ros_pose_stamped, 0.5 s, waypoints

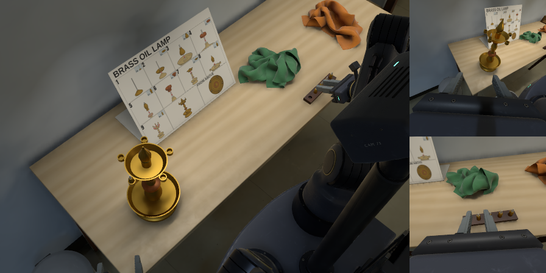R 341 -545 68, 84 -2 -55, -2 -100 0, 27. L 268 373 289, 69 -44 -58, -53 -85 0, 69. Base. Camera -48 428 1199, 39 -39 -84, -70 -71 0
right_pose: {position: {x: 0.3410, y: -0.5445, z: 0.0684}, orientation: {x: 0.880, y: -0.009, z: 0.476, w: 0.005}}
right_gripper: {position: 0.0267}
left_pose: {position: {x: 0.2683, y: 0.3732, z: 0.2891}, orientation: {x: 0.852, y: -0.247, z: 0.443, w: 0.128}}
left_gripper: {position: 0.0692}
base: {forward: 0.0000, left: 0.0000, turn_left: 0.000}

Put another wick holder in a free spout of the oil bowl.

right_pose: {position: {x: 0.3595, y: -0.5447, z: 0.0326}, orientation: {x: 0.880, y: -0.011, z: 0.475, w: 0.006}}
base: {forward: 0.0000, left: 0.0001, turn_left: 0.000}
